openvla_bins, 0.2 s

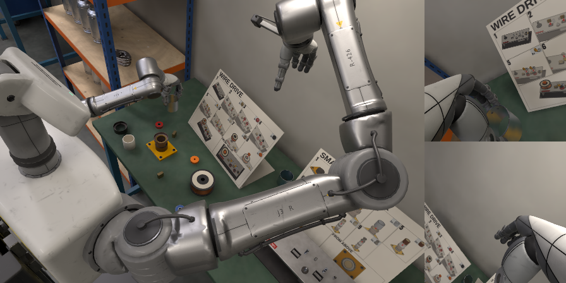R 201 -179 816, -9 65 75, 63 -55 55, 104, tips 9 -10 133, 25 112 135, 7 113 135, -11 113 131. L -173 -182 1307, -9 64 77, -59 59 -56, 48, tips 13 -16 134, 26 -80 135, 7 -80 135, -12 -46 60. Base. Camera 1048, 9 -65 -75

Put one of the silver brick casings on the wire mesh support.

128 128 128 128 128 128 255 128 128 128 128 128 128 128 128 128 128 128 128 120 153 102 128 128 128 83 128 128 128 128 128 128 128 128 128 128 128 128 128 128 128
